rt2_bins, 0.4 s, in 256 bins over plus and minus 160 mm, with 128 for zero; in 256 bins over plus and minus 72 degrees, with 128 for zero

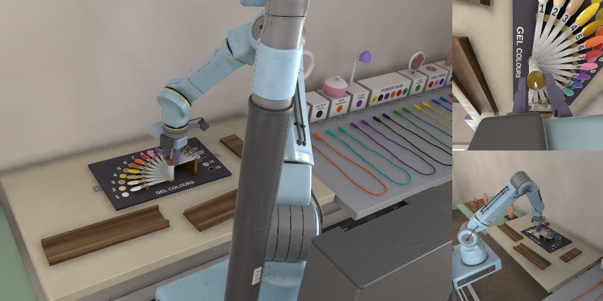R 537 -13 889, 1 0 -100, 95 32 1, 25. Base. Camera -444 513 1679, 68 -48 -56, -53 -84 8

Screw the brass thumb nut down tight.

0 129 136 128 128 128 47 254 128 128 128
